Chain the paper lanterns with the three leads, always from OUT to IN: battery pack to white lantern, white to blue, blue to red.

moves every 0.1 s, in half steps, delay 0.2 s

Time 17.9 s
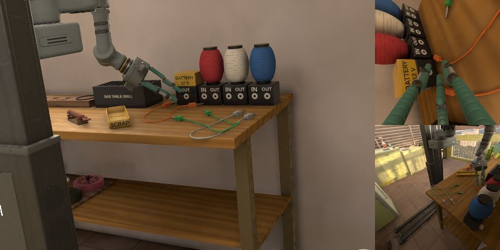C514 R481571664578562510480540410033e423466654

hold
R515500501500500494500
R533502498502500489500
R545506496503500484500
R551508499503500480500
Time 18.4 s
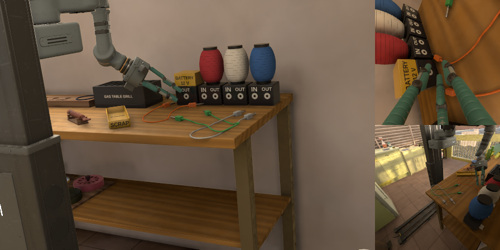C514 R482570664579560510481540410033e423467654

R540518498
R525528499
R513528500499498498500
R506522500
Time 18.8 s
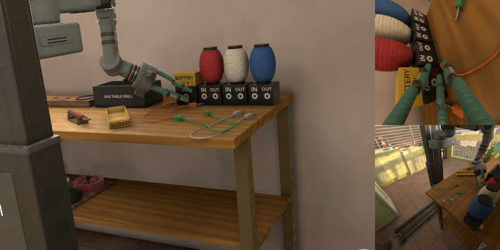C514 R492573663586551510485543411033e428477653

R501512502
hold
hold
R500500500501500502490
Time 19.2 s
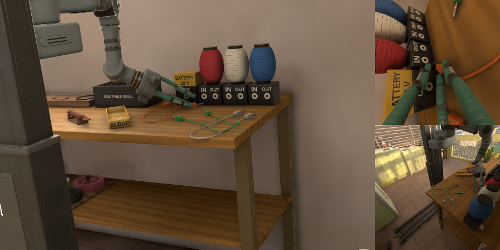C514 R494577663586550511486543411033e429482652

R500500500500500500490
R500500500500500500468
hold
R500500500
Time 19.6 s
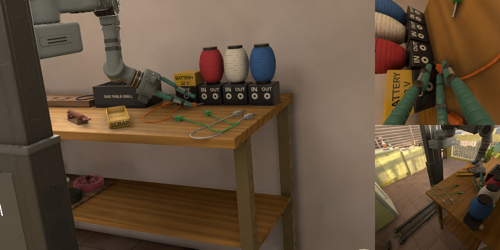C514 R494578663586550511486543411027e429482652

hold
hold
hold
hold
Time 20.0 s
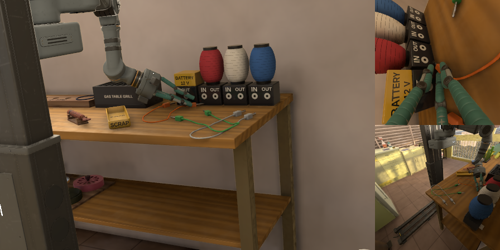C514 R494578663586550511486543411020e429482652

hold
R494496489500492500500
R489490481500482500500
R489488483500472500500
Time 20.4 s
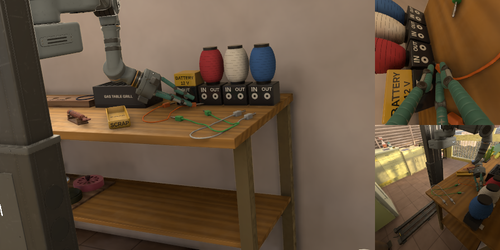C514 R494578663586550511486543411019e429482652

R493488488500468500500
R493488494500466500500
R494488496502464499500
R495488498501464497500e531500463
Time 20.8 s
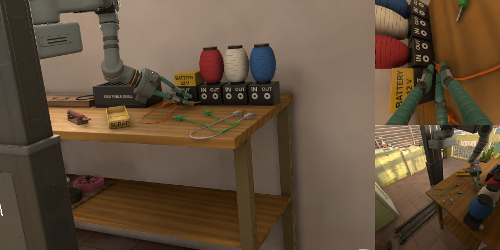C514 R492575660582550527503543410019e431480649

R493488498499464498500e537500461
R492488496500464500500e550502467
R490492497501462502500e559502464
R489492498500462500500
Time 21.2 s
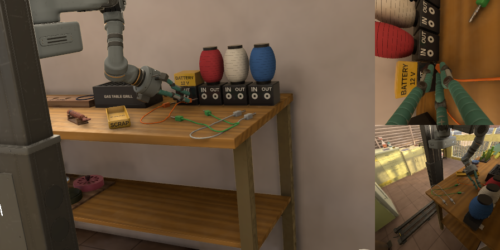C514 R490572659573550548527543414019e437480642

R488490496502464499500
R483492495502464499500
R482498496500464500500
R484504502500472500500
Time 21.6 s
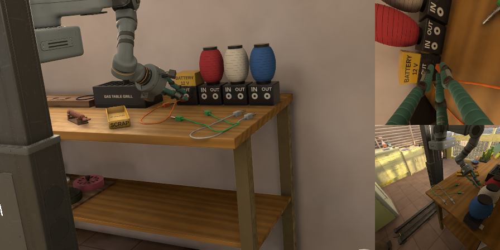C514 R487570658556550566550543425019e450480634

R487508505500480500500
R493506505500490500500
R499500503500496500500
hold
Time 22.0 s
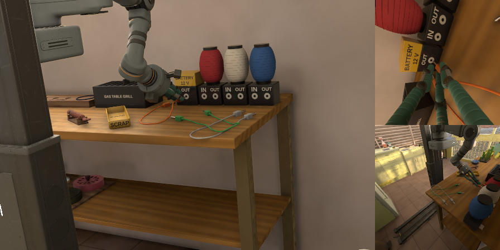C514 R484571658541550576564543437019e462482627

hold
R505498507
R510498516
R510498516
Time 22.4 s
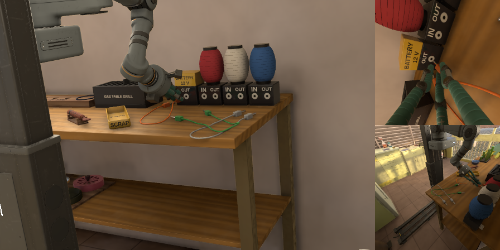C514 R483571659540550577566543438019e463482626

R507500514
R507500512
R507498512
R508498516
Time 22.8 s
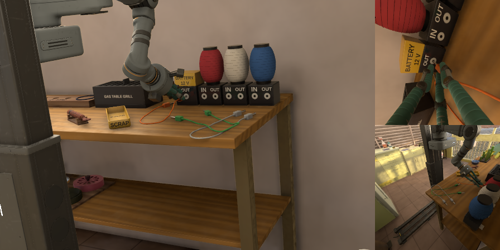C514 R485571662540550577566543438019e464480627

R509498520
R510498522500500500500
R514498527
R515496529
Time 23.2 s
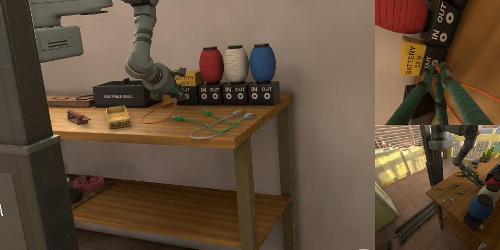C514 R487570664540550577565543438019e465478627

R515496531
R517496536
R522496543
R523496547
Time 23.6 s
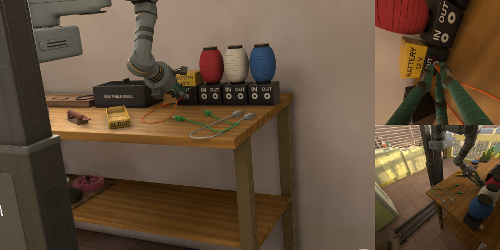C514 R488570666539552576565543437019e466477628

R524496549
hold
R516494532
hold
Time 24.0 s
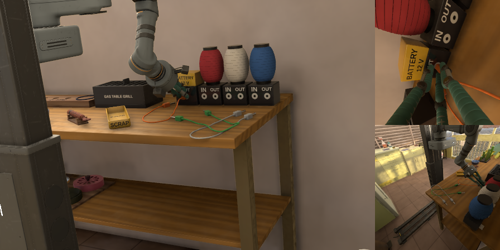C514 R489570668539553575564542436019e467475628

hold
R509496520
R504498511
R501498504
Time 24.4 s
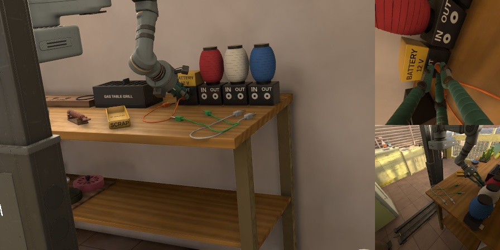C514 R489570668539553575564542436019e467475628

R499498498
hold
R499498498
hold
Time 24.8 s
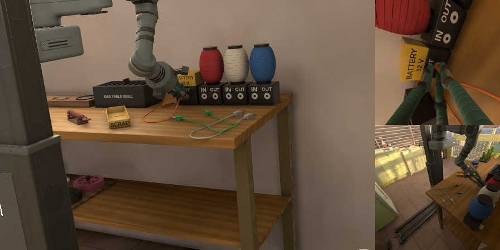C514 R489571668540552576565543437019e466477628

hold
R499498498504500499514
hold
hold
hold
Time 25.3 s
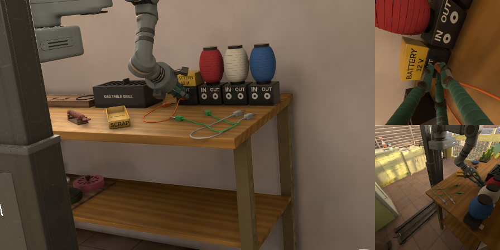C514 R489571668540551576565543437020e466477628

hold
hold
hold
hold
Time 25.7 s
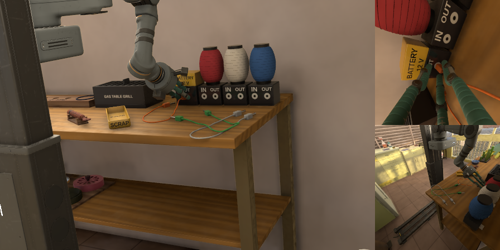C514 R489570668540550577565543438033e466478628

hold
R490486489
R477470479498502501500
R455470480495512504500
R433478491493522505500
R422490503491530505500
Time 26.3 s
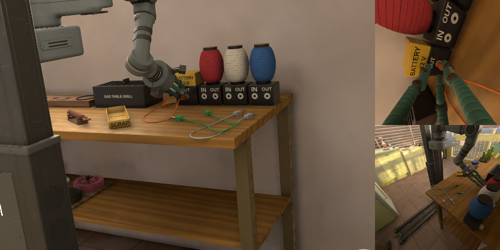C514 R486567666540550576565543437033e464475628

R425502510491534505500
R429514511491534505500
R433524508491532505500
R443526506493524505500
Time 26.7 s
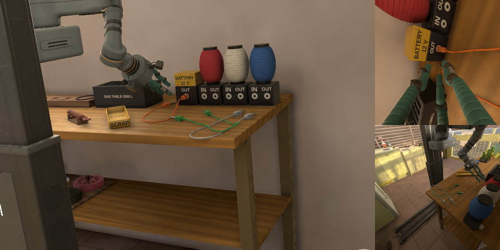C514 R471565666551557565549542424033e433470642

R459524504494514502500
R481514501
R496504499498502501500
hold
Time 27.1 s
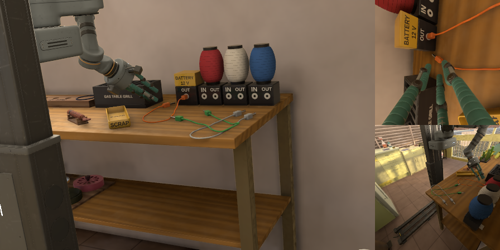C514 R459570667560561552534540415033e409470649

hold
hold
hold
R514502508505500496500
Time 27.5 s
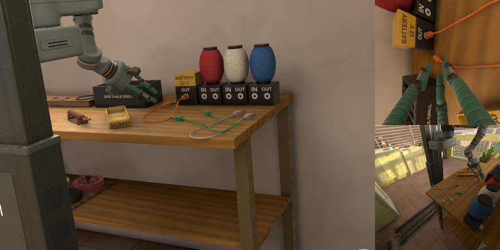C514 R458570667560562551533539414033e408470649

R528504518507500491500
R539506524510500488500
R542508527513500484500
R534518522509500490500
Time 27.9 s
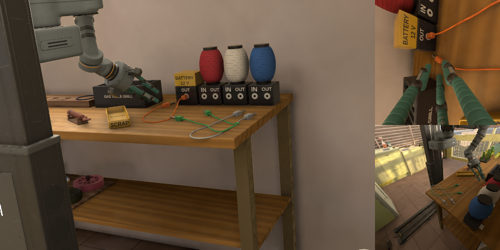C514 R461571669562558553534541415033e410473649

R522528513
R511528507
R505522502
hold
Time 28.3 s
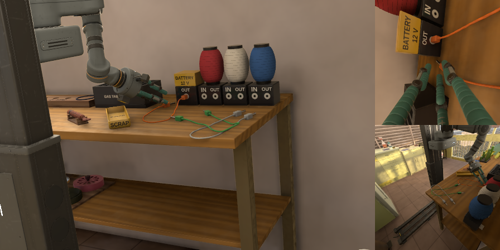C514 R468575674566550556537543418033e417481649

R499504498500500500500
hold
hold
R500500500500500500490
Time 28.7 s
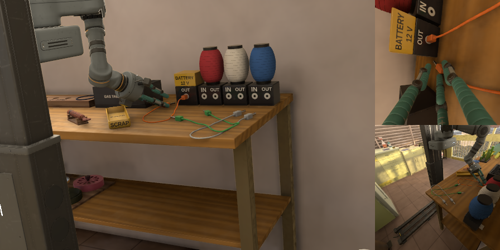C514 R469577674566550556537543418033e417484649

R500500500500500500490
R500502500500500500490
R500500500500500500473
hold
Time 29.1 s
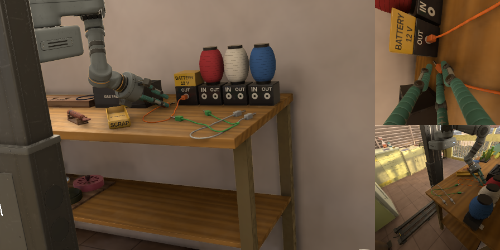C514 R469578674566550556537543418024e417484648

hold
hold
hold
hold
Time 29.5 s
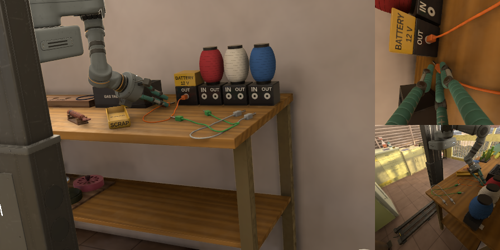C514 R469578674566550556537543418020e417484648

hold
hold
hold
R493490486
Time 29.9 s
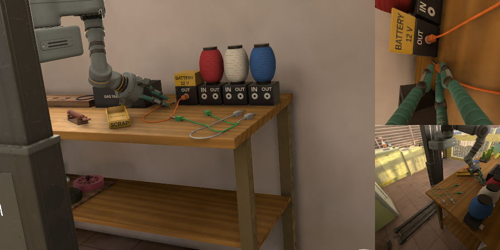C514 R469578674566550556537543418019e417484648

R485476469
R485454459500498500500
R498442454500494500500
R534454453499490498500
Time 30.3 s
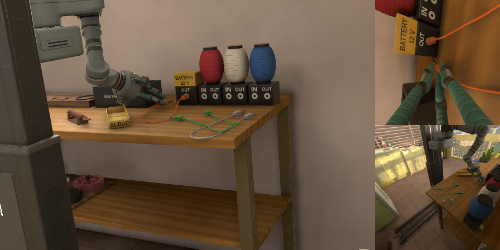C514 R467574670565550556537543418019e415483648

R569478451501486497500
R587494453502482499500
R590500454501480502500
R588502455501480502500
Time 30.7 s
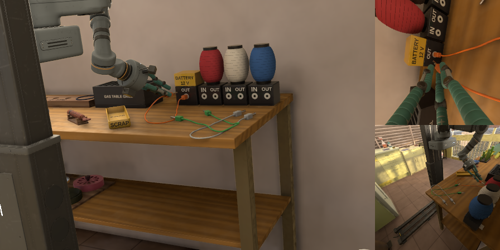C514 R476566660561550562544543421019e425477644

R586502456501478502500
R589500457500478500500
R590498456502480499500
R592498454502482499500
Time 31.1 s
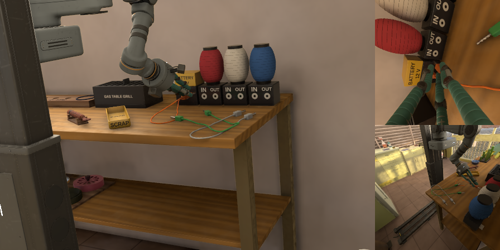C514 R495566650551550570555543429019e464477626

R588500455500484500500
R581506460498488501500
R570514470498492501500
R546520487
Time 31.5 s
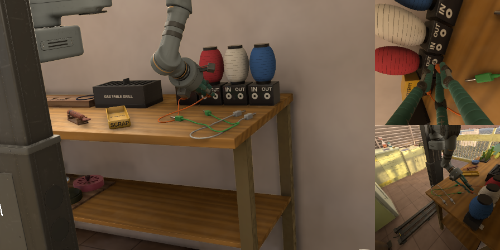C514 R514566640543549576564544436019e493474597

R523524500
R508518505
R503506503
hold
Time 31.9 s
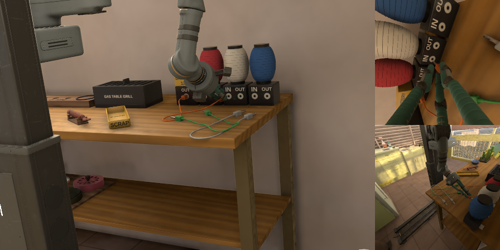C514 R523570638540550577565543438019e499475586

hold
R503500503
R507500508
R509500512
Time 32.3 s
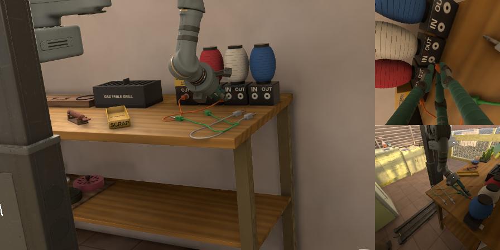C514 R523571638541550577565543437019e499476586

R509498512
R509498512
R507500514
R510500516
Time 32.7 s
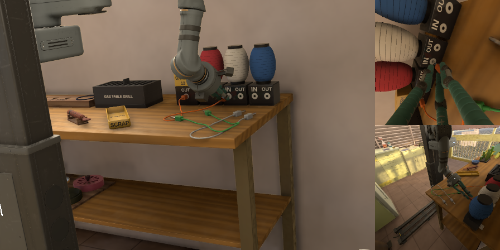C514 R525571640541550577565543438019e499476587

R511498519
R511498519
R513496525
R513496525502500499500
